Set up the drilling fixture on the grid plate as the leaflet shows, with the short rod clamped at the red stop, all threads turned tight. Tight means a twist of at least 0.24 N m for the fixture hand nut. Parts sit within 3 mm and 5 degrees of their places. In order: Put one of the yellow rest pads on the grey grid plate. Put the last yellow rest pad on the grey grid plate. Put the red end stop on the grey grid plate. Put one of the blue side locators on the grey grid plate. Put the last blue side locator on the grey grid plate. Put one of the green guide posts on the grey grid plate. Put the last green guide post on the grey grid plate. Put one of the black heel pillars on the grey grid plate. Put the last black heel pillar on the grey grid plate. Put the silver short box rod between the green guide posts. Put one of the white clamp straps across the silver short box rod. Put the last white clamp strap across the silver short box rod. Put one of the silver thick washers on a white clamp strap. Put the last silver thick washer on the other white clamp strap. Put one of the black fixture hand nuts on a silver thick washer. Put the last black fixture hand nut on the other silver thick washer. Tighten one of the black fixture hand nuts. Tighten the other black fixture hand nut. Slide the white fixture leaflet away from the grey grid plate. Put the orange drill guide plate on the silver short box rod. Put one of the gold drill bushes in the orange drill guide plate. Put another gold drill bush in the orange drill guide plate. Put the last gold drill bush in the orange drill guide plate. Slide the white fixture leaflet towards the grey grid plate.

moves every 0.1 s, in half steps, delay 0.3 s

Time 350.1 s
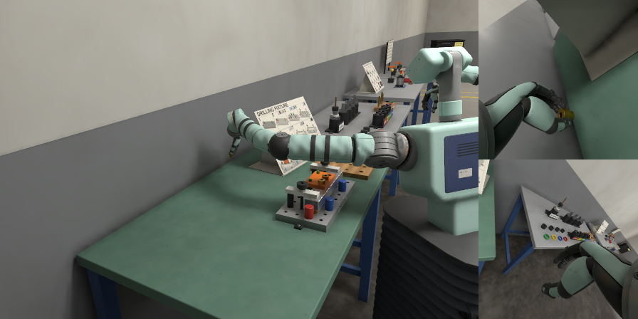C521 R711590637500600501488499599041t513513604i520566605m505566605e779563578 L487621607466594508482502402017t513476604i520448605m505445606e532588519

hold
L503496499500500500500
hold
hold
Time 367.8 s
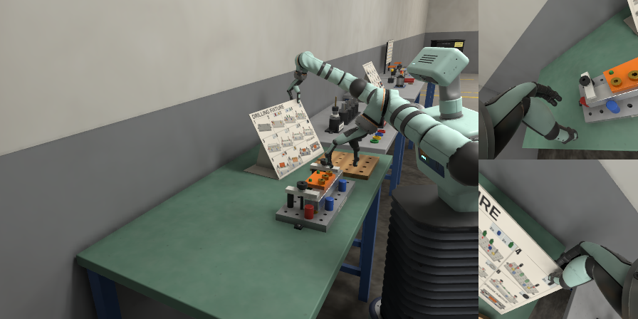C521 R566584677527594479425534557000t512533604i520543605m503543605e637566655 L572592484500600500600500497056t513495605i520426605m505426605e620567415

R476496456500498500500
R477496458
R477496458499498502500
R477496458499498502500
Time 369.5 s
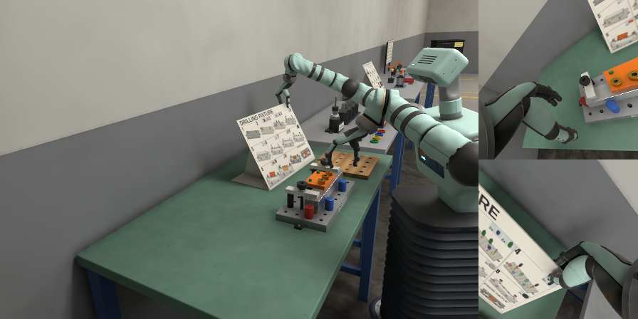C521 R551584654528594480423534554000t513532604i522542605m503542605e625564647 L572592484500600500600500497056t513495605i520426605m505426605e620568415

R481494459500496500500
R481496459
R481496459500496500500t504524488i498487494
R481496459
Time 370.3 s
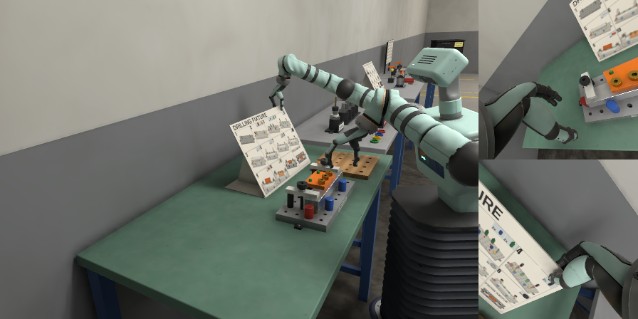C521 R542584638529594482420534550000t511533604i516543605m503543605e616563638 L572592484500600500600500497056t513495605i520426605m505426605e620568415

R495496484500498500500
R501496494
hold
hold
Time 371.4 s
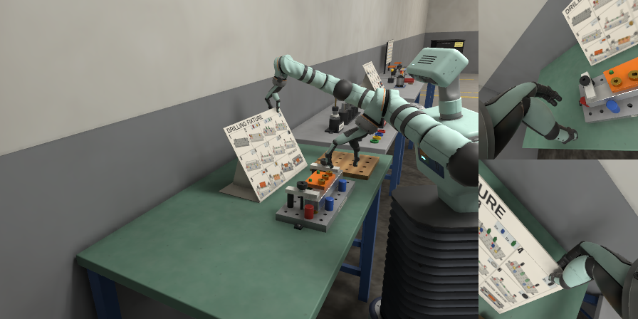C521 R537584630529594483419534548000t511533604i515543605m503543605e612563633 L572592484500600500600500497056t513495605i520426605m505426605e620568415

Rt501500500i500499500m500499500
Rt500499500i499501500m500501500
Rt500499500i499502500m499502500
Rt500499500i499502500m499502500
Rt500498500i499503500m499503500
Rt501491500i501509500m500510500
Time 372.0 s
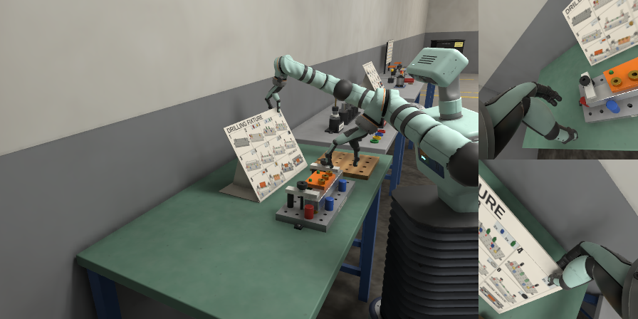C521 R537584630529594483419534548001t511531604i515544606m504544606e612563633 L572592484500600500600500497056t513495605i520426605m505426605e620568415

Rt501487500i502515500m501515500
Rt501484500i502517500m502518500
Rt500489500i503513500
Rt500494500i503507500
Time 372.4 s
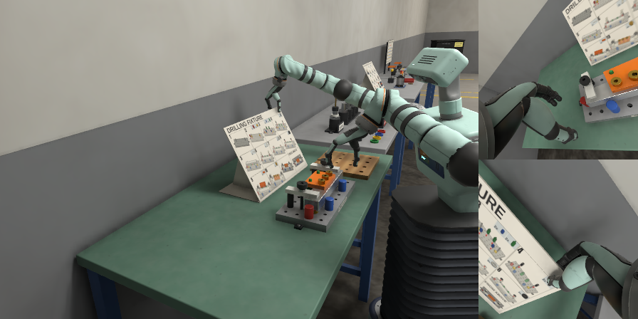C521 R537584630529594483419534548012t512526604i515550605m503550606e612563633 L572592484500600500600500497056t513495605i520426605m505426605e620568415

Ri503503500m501502500
hold
hold
hold
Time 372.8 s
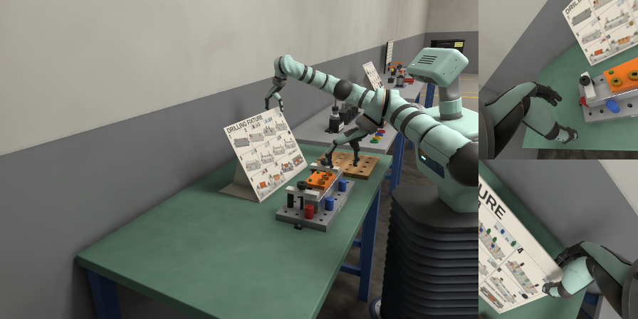C521 R537584630529594483419534548040t512513604i518565606m505565606e612563633 L572592484500600500600500497056t513495605i520426605m505426605e620568415

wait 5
R504486500
R504468500
R504456497
R504452497
R513456493501500503500
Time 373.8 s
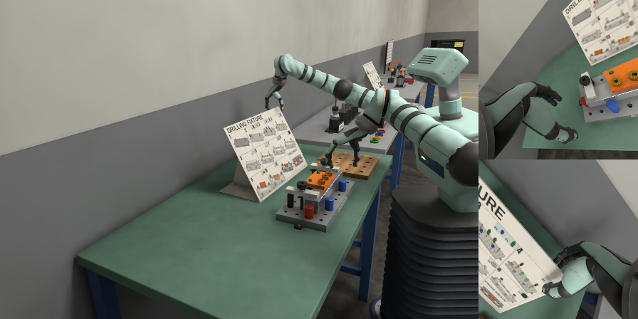C521 R537582630529594483419534548041t512513604i520566606m505565606e612563633 L572592484500600500600500497056t513495605i520426605m505426605e620568415

R526464484503500504500
R542474475505500507500
R560482463506500510500
R569494459505496512500
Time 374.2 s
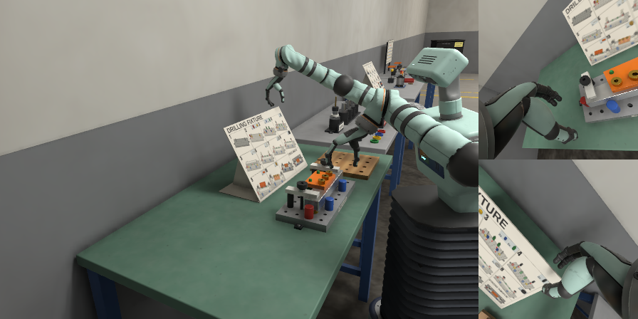C521 R538573629528594483419533548041t512513604i520566606m505565606e611558629 L572592484500600500600500497056t513495605i520426605m505426605e620568415

R570506462504492513500
R569516466504484513500
R569526471505476516500
R570532473506472519500
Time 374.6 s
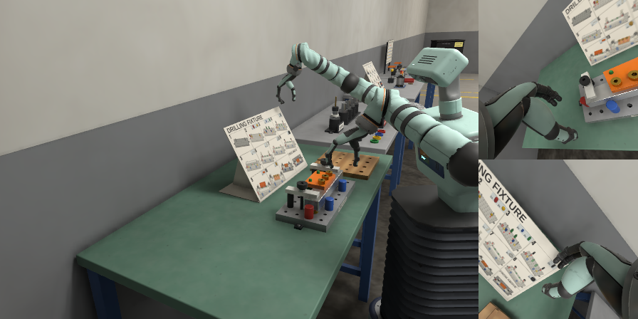C521 R550571621520597489415523548041t512513604i520566606m505565606e621557640 L572592484500600500600500497056t513495605i520426605m505426605e620568415

R570532473507470517500
R564528477506474514500
R549522483503480511500
R531514489501486507500
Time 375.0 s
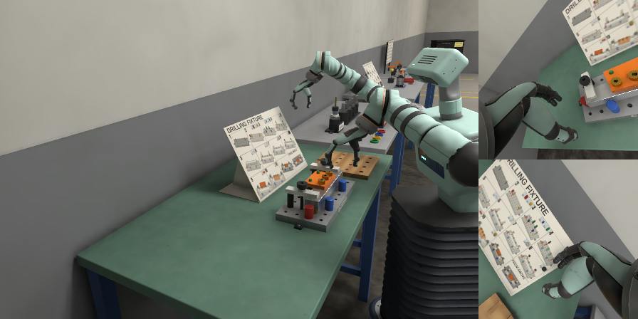C521 R565577615507600497406508532041t512513604i520566606m505565606e635561652 L572592484500600500600500497056t513495605i520426605m505426605e620568415

R514506494
R504500497500498500500
hold
hold
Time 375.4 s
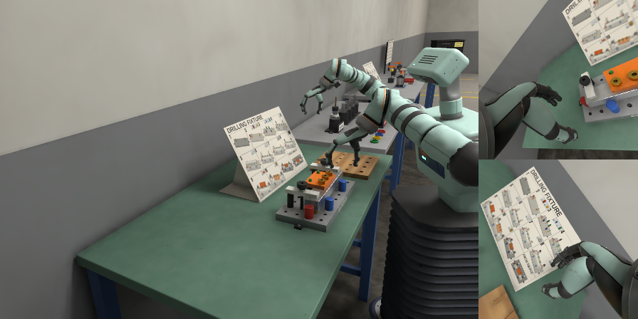C521 R573582612499600500402499520041t512513604i520566606m505565606e647562657 L572592484500600500600500497056t513495605i520426605m505426605e620568415

hold
hold
hold
hold
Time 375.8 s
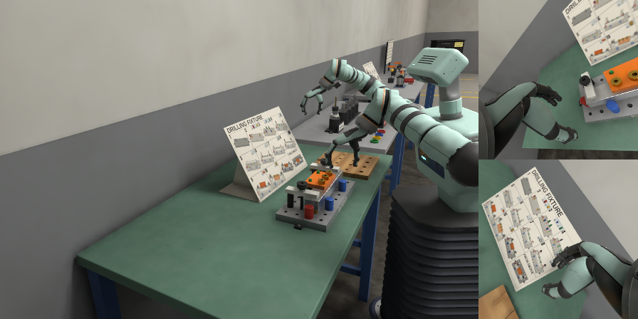C521 R573582612500600500402500519041t512513604i520566606m505565606e647563658 L572592484500600500600500497056t513495605i520426605m505426605e620568415

hold
hold
hold
hold
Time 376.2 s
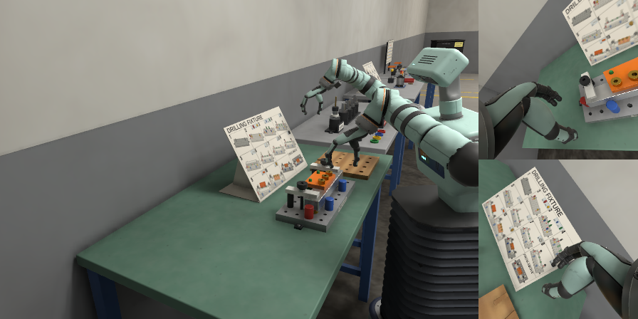C521 R573582612500600500402500519041t512513604i520566606m505565606e647563658 L572592484500600500600500497056t513495605i520426605m505426605e620568415

hold
hold
hold
hold
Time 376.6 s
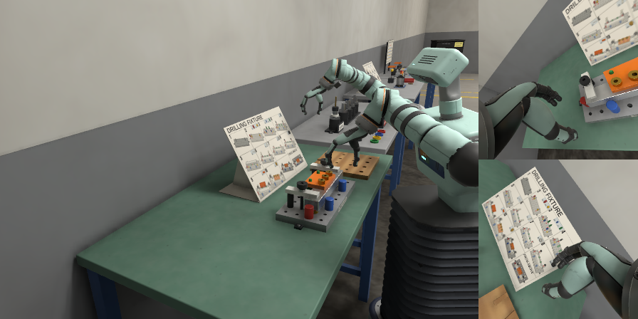C521 R573582612500600500402500519041t512513604i520566606m505565606e647563658 L572592484500600500600500497056t513495605i520426605m505426605e620568415

done
